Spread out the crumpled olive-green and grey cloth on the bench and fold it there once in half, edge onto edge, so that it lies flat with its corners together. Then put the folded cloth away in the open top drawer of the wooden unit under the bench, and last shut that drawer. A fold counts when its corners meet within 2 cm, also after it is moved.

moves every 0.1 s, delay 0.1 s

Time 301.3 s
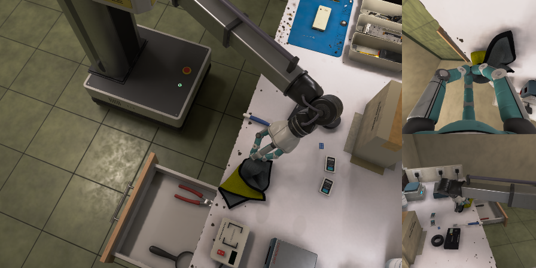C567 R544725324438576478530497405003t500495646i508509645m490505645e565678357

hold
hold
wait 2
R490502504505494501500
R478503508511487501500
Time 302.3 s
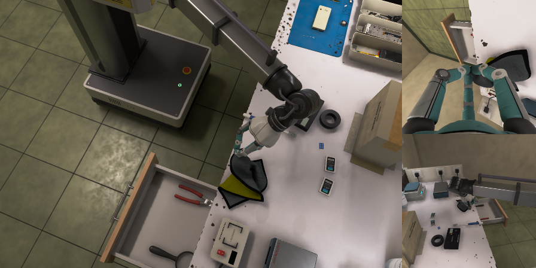C567 R530726330442579479556519419003t500495645i508509645m489504645e552678362

R455506516520473502500
R455506517519474501500
R454509518515480497500
R451511518511487493500
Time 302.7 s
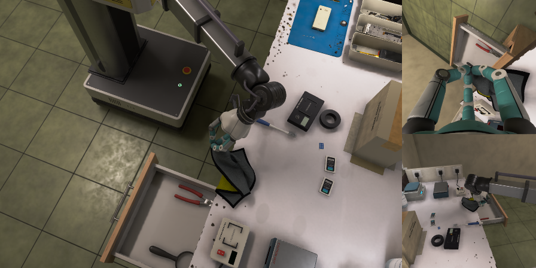C567 R509730337450585482581538455003t500495645i507510645m489504645e526678370

R449513519508493490500
R451513518506497488500
R460510515504500489500
R472506510503500492500
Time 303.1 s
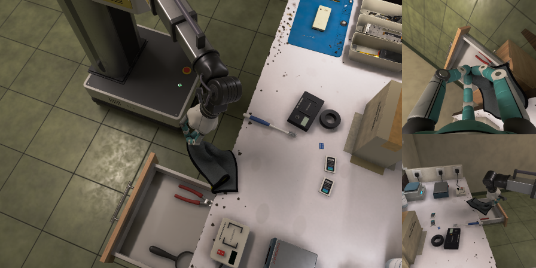C567 R492735344463592486588530463003t500495645i507510645m489504645e507678374

R485503505
hold
hold
hold
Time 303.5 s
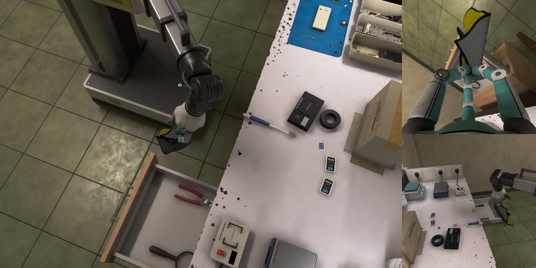C567 R486736346467594488589527464003t500495645i507510645m489504645e496678376

hold
hold
R500500500500500499500
hold
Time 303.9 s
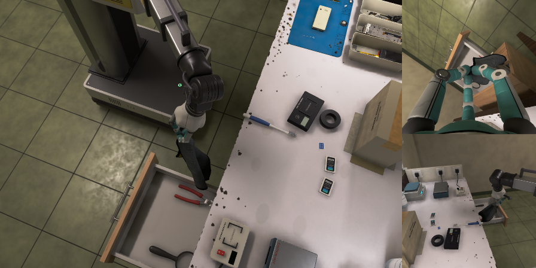C567 R487736346467594488589527464003t500495645i507510645m489504645e497678376

hold
hold
hold
hold
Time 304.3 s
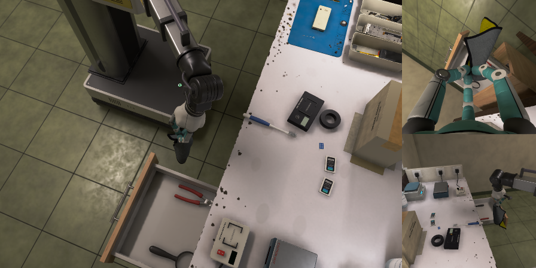C567 R486736346468594488589526464003t500495645i507510645m489504645e496678376

hold
hold
hold
hold
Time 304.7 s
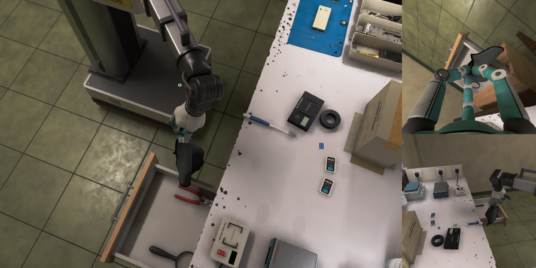C567 R487736346468594488589526464003t500495645i507510645m489504645e496678376

hold
R500499500
hold
hold
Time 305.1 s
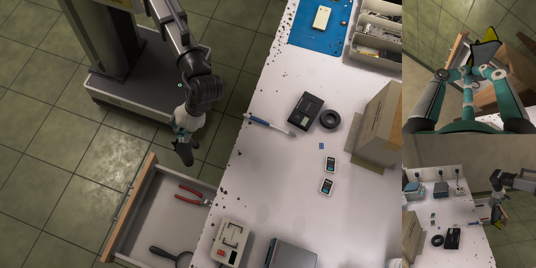C567 R487736346468594488589526464003t500495645i507510645m489504645e496678376

hold
hold
hold
hold
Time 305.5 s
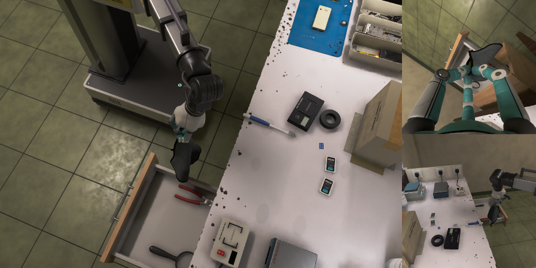C567 R487736346468594488589526464003t500495645i507510645m489504645e496678376

hold
hold
hold
hold
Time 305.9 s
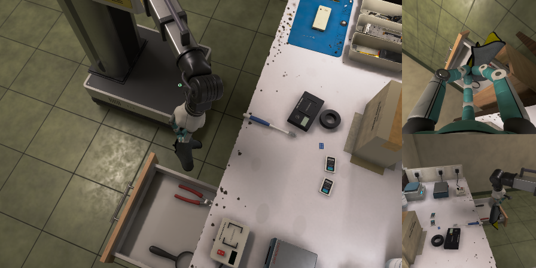C567 R487736346468594488589526464003t500495645i507510645m489504645e496678376

hold
hold
hold
hold
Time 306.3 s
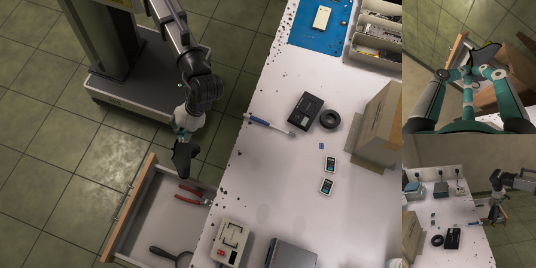C567 R487736346468594488589526464003t500495645i507510645m489504645e496678376

hold
hold
hold
hold
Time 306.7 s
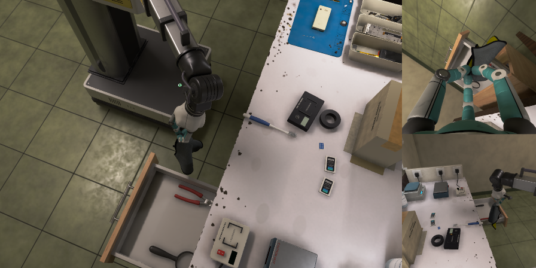C567 R487736346468594488589526464003t500495645i507510645m489504645e496678376

hold
hold
hold
hold
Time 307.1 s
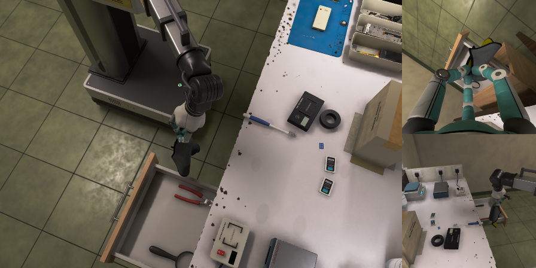C567 R487736346468594488589526464003t500495645i507510645m489504645e496678376

hold
hold
hold
hold
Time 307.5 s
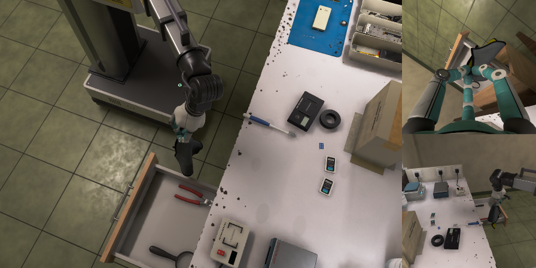C567 R487736346468594488589526464003t500495645i507510645m489504645e496678376

hold
hold
hold
hold
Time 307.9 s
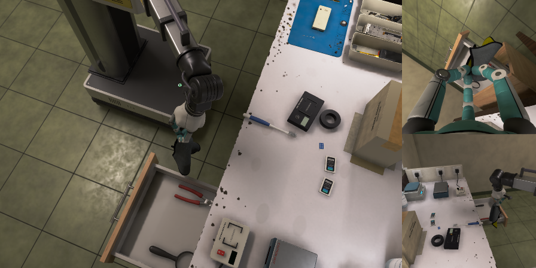C567 R487736346468594488589526464003t500495645i507510645m489504645e496678376

hold
hold
hold
hold
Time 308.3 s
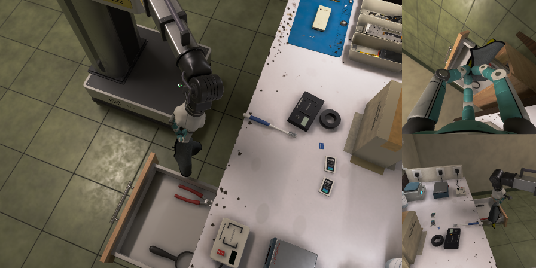C567 R487736346468594488589526464003t500495645i507510645m489504645e496678376

hold
hold
hold
hold
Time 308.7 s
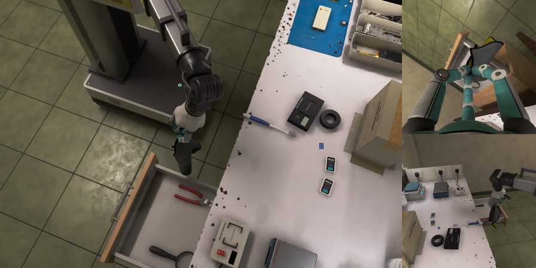C567 R487736346468594488589526464003t500495645i507510645m489504645e496678376

hold
hold
hold
hold
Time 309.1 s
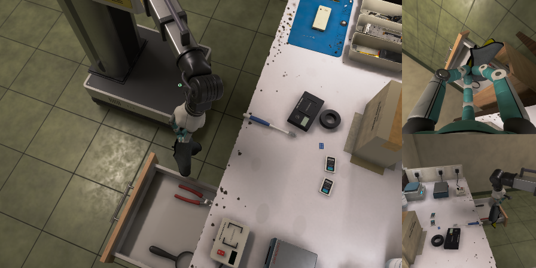C567 R487736346468594488589526464003t500495645i507510645m489504645e496678376

hold
hold
hold
hold
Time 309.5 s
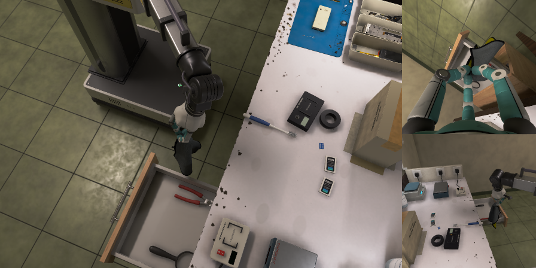C567 R487736346468594488589526464003t500495645i507510645m489504645e496678376

hold
hold
hold
hold
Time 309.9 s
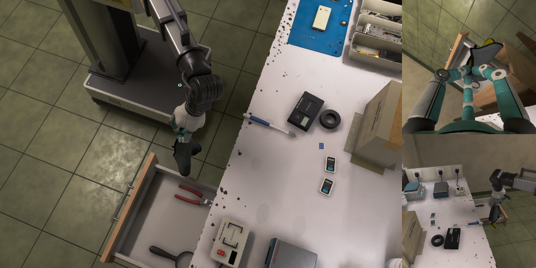C567 R487736346468594488589526464003t500495645i507510645m489504645e496678376

hold
hold
hold
hold
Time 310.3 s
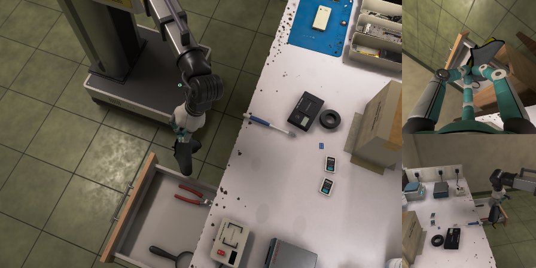C567 R487736346468594488589526464003t500495645i507510645m489504645e496678376

hold
hold
hold
hold
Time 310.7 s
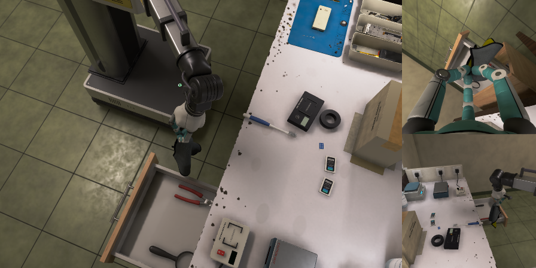C567 R487736346468594488589526464003t500495645i507510645m489504645e496678376

hold
hold
hold
hold
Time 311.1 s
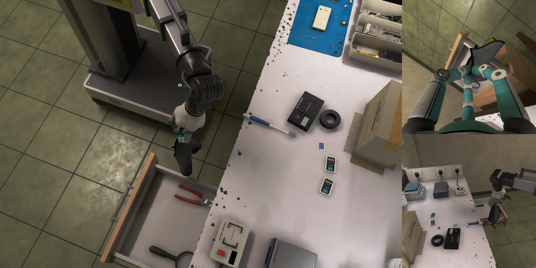C567 R487736346468594488589526464003t500495645i507510645m489504645e496678376

hold
hold
hold
hold
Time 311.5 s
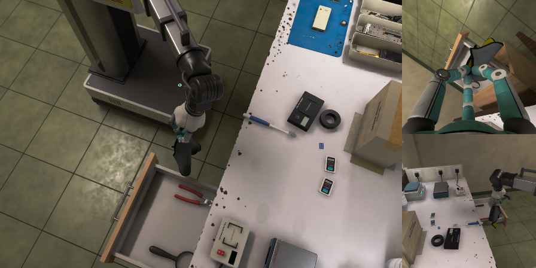C567 R487736346468594488589526464003t500495645i507510645m489504645e496678376

hold
hold
hold
hold
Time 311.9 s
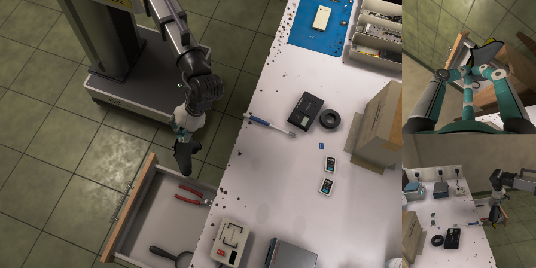C567 R487736346468594488589526464003t500495645i507510645m489504645e496678376

hold
hold
hold
hold
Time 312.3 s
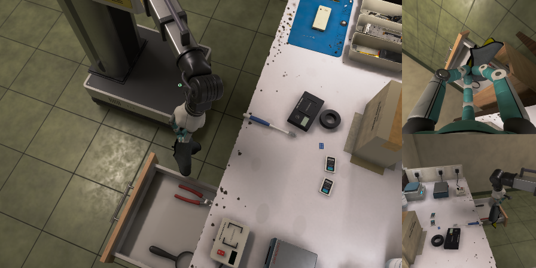C567 R487736346468594488589526464003t500495645i507510645m489504645e496678376

hold
hold
hold
hold
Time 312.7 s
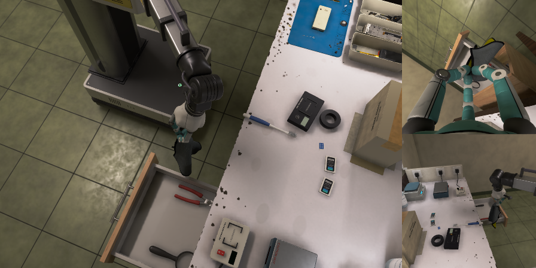C567 R487736346468594488589526464003t500495645i507510645m489504645e496678376

hold
hold
hold
hold
hold
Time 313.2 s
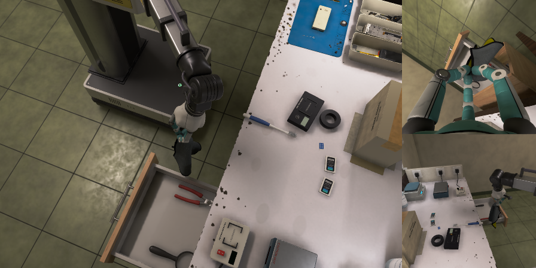C567 R487736346468594488589526464003t500495645i507510645m489504645e496678376

hold
R511501495
R522501489500500499500
R535502483501500498500
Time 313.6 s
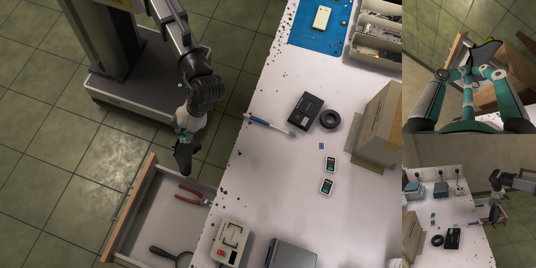C567 R489736344468594488589526464003t500495645i507510645m489504645e497678375

R541501480501500497500
R545501478501500497500
R545502478501500497500
R545502479501500497500
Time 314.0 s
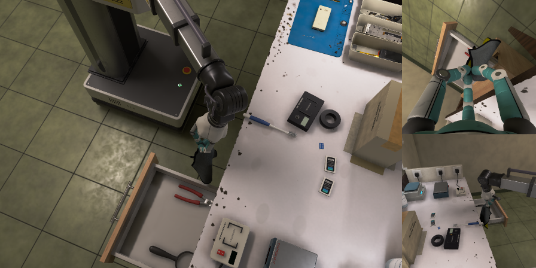C567 R506736336471595490590524464003t500495645i507510645m489504645e510678367

R545502479501500497500
R545501479
R545501478500500498500
R545501478500500498500m531485475
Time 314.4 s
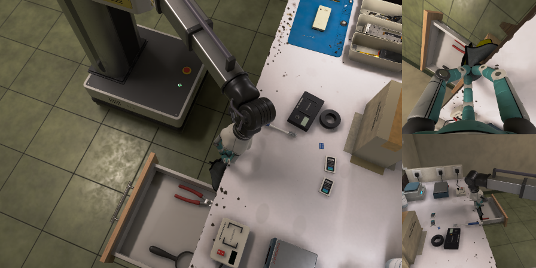C567 R524737328473596491591522464003t500495645i507510645m489503645e526678357

R546501478500500497500
R546501477
R545501476
R544502474501500499500
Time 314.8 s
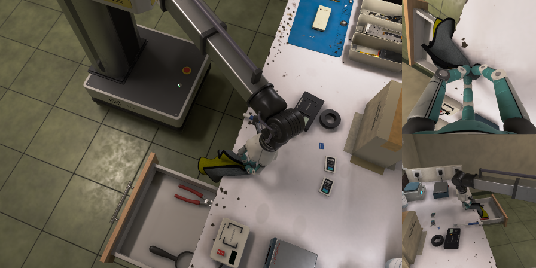C567 R545737318476597491591519464003t500495645i507510645m489503645e546678345

R544502474
R544502473
R542501474
R534501478
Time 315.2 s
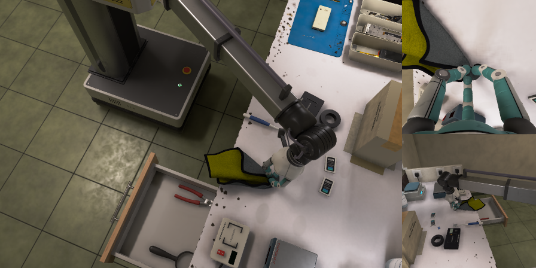C567 R560737310476597492591519464003t500495645i507510645m489503645e558678337

R525501485
R513501491
R505501496
hold
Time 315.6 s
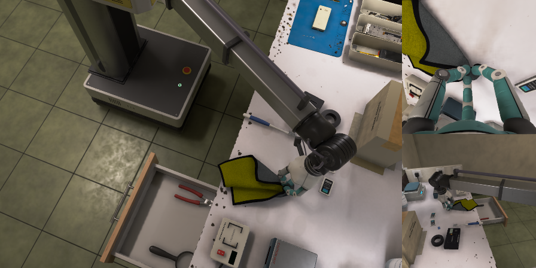C567 R569737304476597492591519464003t500495645i507510645m489502645e569678330

hold
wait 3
Rt500517488i480483482m525490482
Rt500493498i501495496m503502496
Rt500474501i523508502m481515502
